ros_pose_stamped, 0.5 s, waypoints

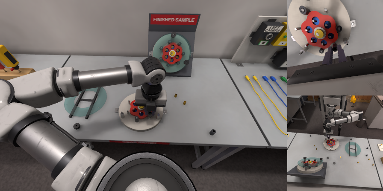R 547 -9 76, 0 0 -100, 1 -100 0, 17. Base. Head 3 50. Camera 247 3 549, 64 3 -77, 5 -100 0
pose: {position: {x: 0.5469, y: -0.0091, z: 0.0763}, orientation: {x: 1.000, y: 0.003, z: -0.001, w: 0.001}}
gripper: {position: 0.0169}
base: {forward: 0.0000, left: 0.0000, turn_left: 0.000}
head: {pan: 0.046, tilt: 0.879}

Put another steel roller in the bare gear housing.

pose: {position: {x: 0.5469, y: -0.0090, z: 0.0625}, orientation: {x: 1.000, y: 0.003, z: 0.000, w: 0.001}}
gripper: {position: 0.0000}
base: {forward: -0.0001, left: 0.0002, turn_left: 0.000}
